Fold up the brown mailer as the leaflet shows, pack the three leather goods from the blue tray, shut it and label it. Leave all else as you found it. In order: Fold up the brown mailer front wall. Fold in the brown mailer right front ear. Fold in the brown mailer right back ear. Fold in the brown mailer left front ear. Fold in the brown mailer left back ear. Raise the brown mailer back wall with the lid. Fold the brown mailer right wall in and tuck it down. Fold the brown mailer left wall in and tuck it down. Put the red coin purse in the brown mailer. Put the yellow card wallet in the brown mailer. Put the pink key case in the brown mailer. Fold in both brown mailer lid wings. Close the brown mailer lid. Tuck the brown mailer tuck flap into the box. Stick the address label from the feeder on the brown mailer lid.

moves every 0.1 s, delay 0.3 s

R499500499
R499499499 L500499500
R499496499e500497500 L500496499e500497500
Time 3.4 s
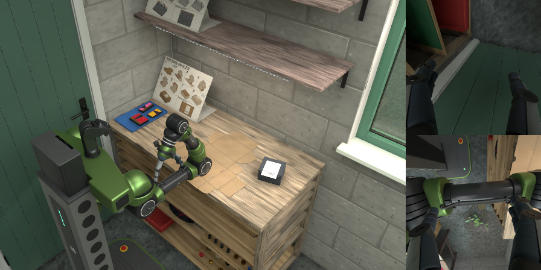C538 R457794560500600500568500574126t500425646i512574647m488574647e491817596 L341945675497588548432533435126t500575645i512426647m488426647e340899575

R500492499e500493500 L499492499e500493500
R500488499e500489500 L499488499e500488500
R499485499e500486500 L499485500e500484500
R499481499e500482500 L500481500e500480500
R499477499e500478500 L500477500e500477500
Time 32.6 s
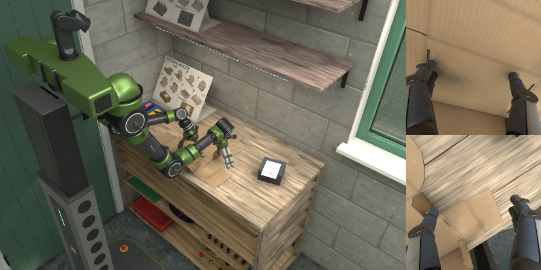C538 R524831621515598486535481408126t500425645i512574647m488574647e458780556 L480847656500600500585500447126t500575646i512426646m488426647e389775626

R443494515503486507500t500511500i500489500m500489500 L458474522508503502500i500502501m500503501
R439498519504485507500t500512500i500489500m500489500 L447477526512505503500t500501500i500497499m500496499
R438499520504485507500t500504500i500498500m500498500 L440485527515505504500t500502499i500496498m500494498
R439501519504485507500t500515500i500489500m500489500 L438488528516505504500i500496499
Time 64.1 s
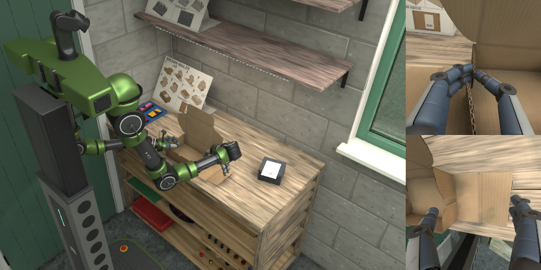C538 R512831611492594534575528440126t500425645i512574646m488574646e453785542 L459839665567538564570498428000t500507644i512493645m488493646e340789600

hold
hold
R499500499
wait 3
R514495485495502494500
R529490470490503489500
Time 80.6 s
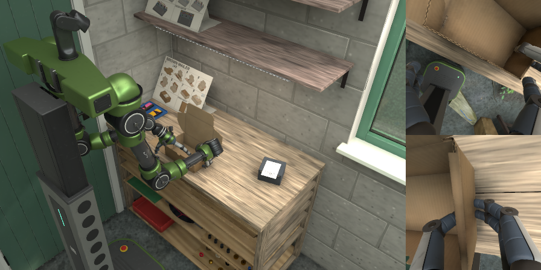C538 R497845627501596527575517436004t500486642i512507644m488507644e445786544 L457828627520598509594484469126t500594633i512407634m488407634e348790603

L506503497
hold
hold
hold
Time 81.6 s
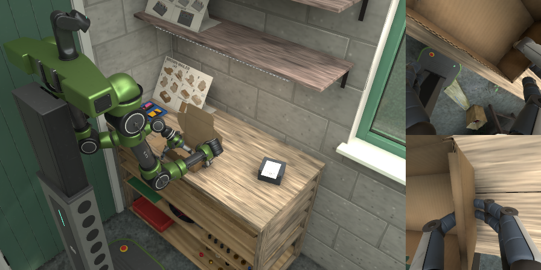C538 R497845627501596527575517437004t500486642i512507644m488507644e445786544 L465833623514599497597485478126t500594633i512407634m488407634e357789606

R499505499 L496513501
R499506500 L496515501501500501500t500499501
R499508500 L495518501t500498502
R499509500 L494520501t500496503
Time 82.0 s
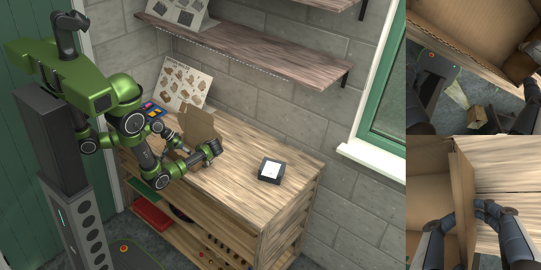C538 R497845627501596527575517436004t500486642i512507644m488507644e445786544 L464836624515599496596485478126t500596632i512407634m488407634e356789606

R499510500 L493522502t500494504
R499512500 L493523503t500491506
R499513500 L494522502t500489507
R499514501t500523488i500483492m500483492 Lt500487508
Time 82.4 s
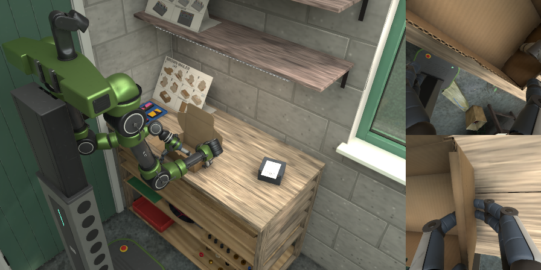C538 R497846627502596527575517436003t500486642i512507644m488507644e445786544 L463838624519598496596480478126t500601628i512407634m488407634e354789605

R499514501
Lt500486508
Lt500485508
Lt500484509
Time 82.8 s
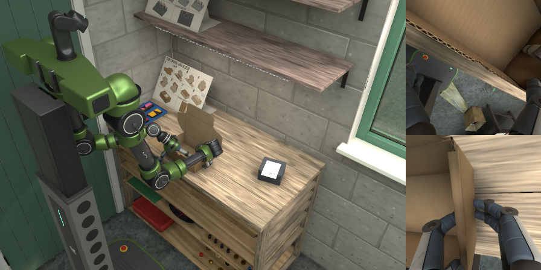C538 R497846627502596528575517437003t500486642i512507643m488506643e445786544 L462840624522597496595477478126t500600629i512407634m488407634e352789605

Lt500484509
Rt500520490i500485493m500485493 Lt500489507i500505504m500505504
R499511500t500515494i500489496m500490496 Lt500486510i500513509m500512509
R499508500t500510497i500494498m500494498 Lt500487509
R500505500t500507498i500496499m500496499 Lt500487509i500512508m500513508
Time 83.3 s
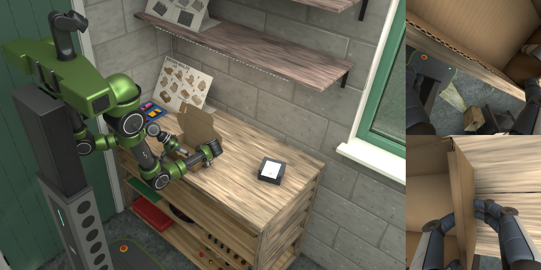C538 R497846627502596528575517437003t500486642i512507643m488506643e445786544 L463840624523597496595476479126t500598630i512407634m488407634e352789605

R500503500t500505499i500497500m500497500 L499512500t500487509i500510506m500507504
Rt500503499i500498500m500498500 L501505499i500504503m500507504
R500503500t500502500i500498500m500499500 L503497498t500499500i500501500m500501500
Ri500499500m500499500 L505489497t500496503i500502500m500504501
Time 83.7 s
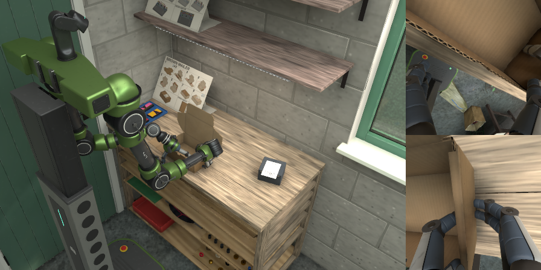C538 R497846627502596527575517436005t500486642i512508644m488507643e445786544 L462841625523597496595477478126t500601628i512419643m488418642e351789605

Rt500501500 L504482498t500493505i500506502m500506502
Rt500501500 L495471506501501506500
L482463516502502504500t500493504i500507503m500507503
Rm500500501 L472465531504505504500t500494503
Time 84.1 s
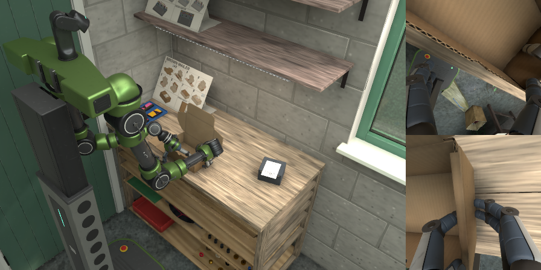C538 R497846627501596527575517436006t500485643i512508644m488508644e445786544 L463839624519598496596481478126t500599630i512424645m488424645e353789605

Ri500500501 L468473541507508505500t500493504
L468479549508511506500t500494505i500495499m500495499
Rm500499500 L469482551509512507500t500492506
Ri500499500m500498500 L470485552509512507500t500492506
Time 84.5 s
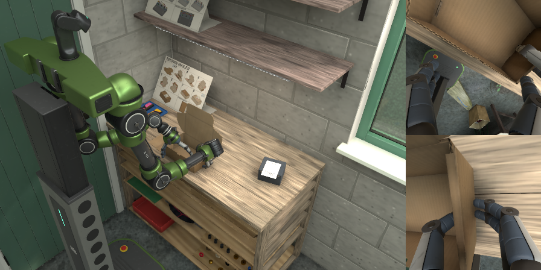C538 R497846627501596527575517437007t500484643i512508644m488508644e445786544 L459828629514599498596486475126t500590635i512431648m488431648e354789606

Rt500502500 L470488552509512507500t500492505
Ri500498500 L470491553510513507500t500499501i500503501m500503501
L470494554510513507500t500498501i500500499m500500499
Rt500503499 L470499554511514507500t500498501i500501500m500501500
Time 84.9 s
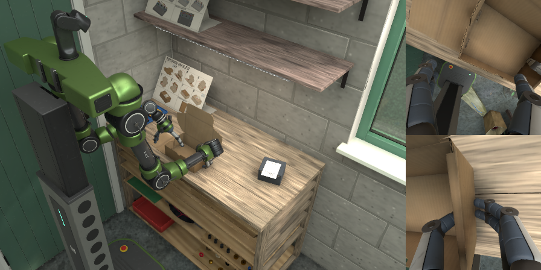C538 R497846627501596527575517436007t500484643i512509645m488508645e445786544 L448822646507600506592496462126t500582641i512427647m488426647e355789608

Ri500498499m500498499 L470503554511514507500t500494503i500503501m500503501
L469508552510512506500t500499500i500499500m500499500
L468511551508510505500t500497501i500502501m500502501
Rt500503500 L466517548506508504500t500500501i500497499m500497499
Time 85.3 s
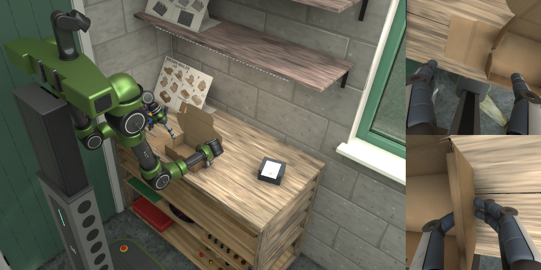C538 R497846627501596527575517436007t500484644i512508645m488508645e445786544 L438819666501598517585508448126t500579643i512428647m488427647e358788613

L465521545505505503500t500499501
L464526543503503502500
L464529540
L467531535
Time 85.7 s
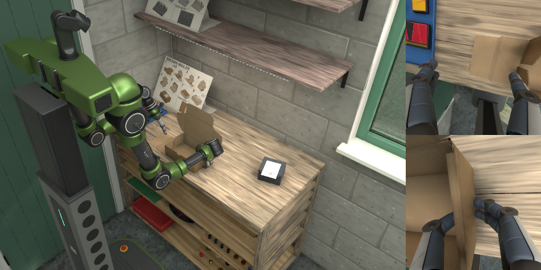C538 R497846627501596527575517436007t500484644i512508645m488508645e445786544 L427823684498596527576519438126t500575645i512428648m488428647e358787617

L471531529
L479524520
L486516512
L493507506
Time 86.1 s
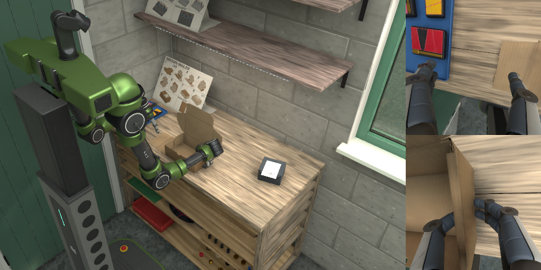C538 R497846627501596527575517436007t500485644i512508645m488508645e445786544 L415833698497596529574521437126t500575646i512426647m488426647e357787621

hold
L499500500
hold
hold
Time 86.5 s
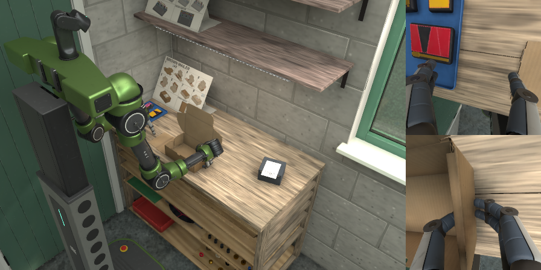C538 R497846627501596527575517436007t500485644i512509645m488508645e445786544 L409840704497596529574522437126t500575646i512426647m488426647e356787623

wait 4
R499502500t500510496i500492497m500491497 L500503497
R500503500t500520490i500484493m500484493 L500507495500499500500
Rt500527485i500479489m500479489 L501511493
Rt500526485i500479489m500479489 L501511493
L503508493500499500500
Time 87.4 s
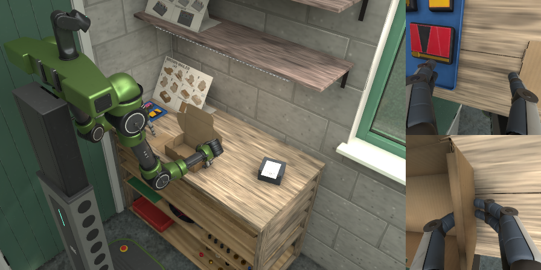C538 R497846627501596527575517436005t500486644i512508645m488508645e445786544 L409840704497595530574522437126t500575646i512426647m488426647e356787623

L505504493
L506501493
L506500493
L505495494t500502499
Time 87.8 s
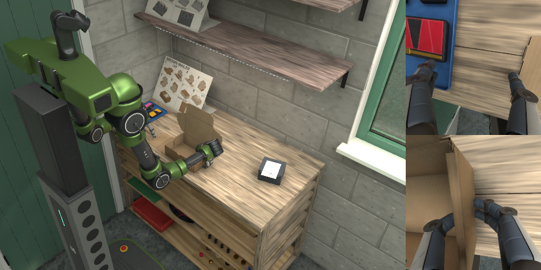C538 R497846627501596527575517436003t500486643i512507644m488507644e445786544 L410844702497595530575522438126t500575646i512426647m488426647e356787621

L505490494
L505483494t500507498
L507479493t500509497
L509477491t500511496
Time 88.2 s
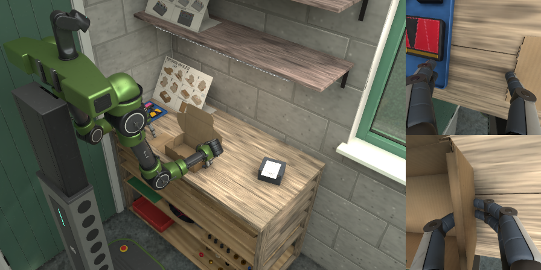C538 R497846627501596527575517436003t500487643i512507645m488507644e445786544 L411843700497595530576522438126t500570648i512426647m488426647e356787621

L512477488t500513494
L515478486500500499500
L515480486t500517492
L506483493t500521491
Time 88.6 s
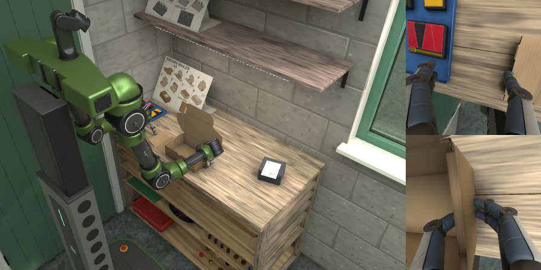C538 R498846627502596527575516436003t500487643i512507645m488507644e445786544 L413836699496595530575523438123t500567649i512426647m488426647e356787620

L495488503t500524490
L487500510t500522490
R497502500 L484512514t500514492
L484521513t500509494
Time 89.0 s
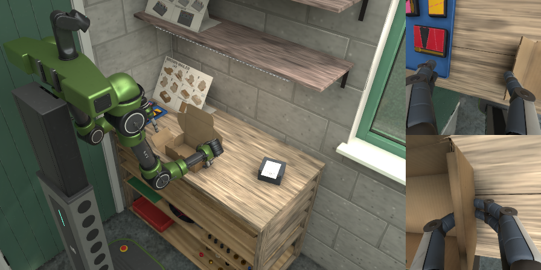C538 R498846627502596527575516436003t500487643i512507645m488507644e445786544 L417830696497595530576522438124t500567648i512426647m488426647e357787620

L485526511t500505497
L489529508t500500499
L494529504t500498501
L501522497t500496502
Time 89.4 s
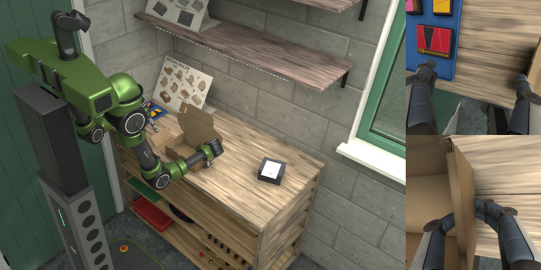C538 R498846627502596527575516436003t500487643i512507645m488507644e445786544 L412833700497595530576522438126t500587639i512426647m488426647e356787621

L507510492t500497502
L510495490t500497502
L510484490t500499500
L511477489t500504498
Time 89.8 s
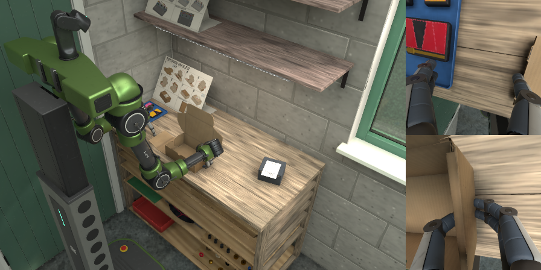C538 R498846627502596527575516436003t500487643i512507645m488507644e445786544 L410842702497595530576522438126t500580643i512426647m488426647e356787621

L513476488
L515481486499501499500t500509496
L516490486497501497500t500512496
L517505486494502494500t500514495
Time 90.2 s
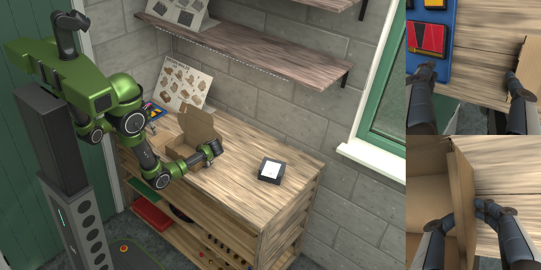C538 R498846627502596527575516436003t500487643i512507645m488507644e445786544 L413837699497595530576522438126t500569648i512426647m488426647e356787620

L517519487492502491500t500519493
L517531487490503489500
Rt500523487i500478489m500477488 L516533488490503489500t500523490
L512513492491503490500t500512493
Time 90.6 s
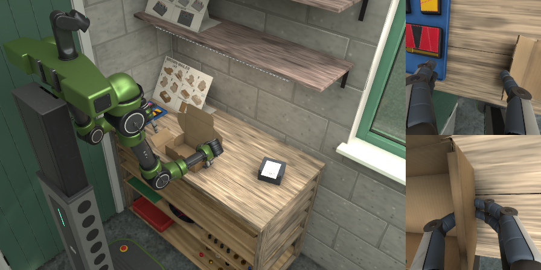C538 R498846627502596527575516436003t500488643i512508645m488508645e445786544 L417833696502596527576516437115t500559651i512426647m488426647e357787620

L510493493493502491500t500506496
L512477491493502492500t500502499
L516472486493502492500t500498501
Rt500521489i500476487 L523473481492503491500t500496502
